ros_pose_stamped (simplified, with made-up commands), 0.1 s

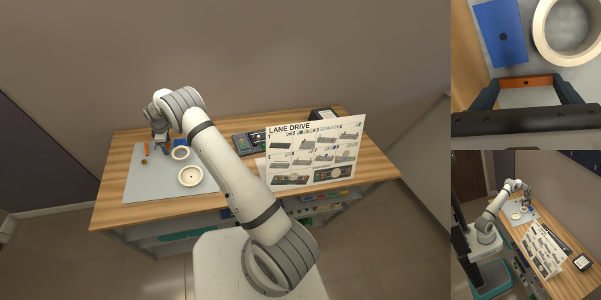R 648 343 24, 0 -1 -100, -100 5 0, 83. Base. Head -9 52. Camera -1 139 763, 61 -9 -78, -15 -99 0
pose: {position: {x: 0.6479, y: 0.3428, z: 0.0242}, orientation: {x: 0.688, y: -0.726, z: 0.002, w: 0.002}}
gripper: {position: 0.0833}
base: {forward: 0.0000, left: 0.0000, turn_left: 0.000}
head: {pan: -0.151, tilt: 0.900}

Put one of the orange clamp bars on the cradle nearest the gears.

pose: {position: {x: 0.6480, y: 0.3419, z: 0.0478}, orientation: {x: 0.688, y: -0.726, z: 0.002, w: 0.001}}
gripper: {position: 0.0724}
base: {forward: 0.0002, left: 0.0000, turn_left: 0.000}
head: {pan: -0.154, tilt: 0.899}
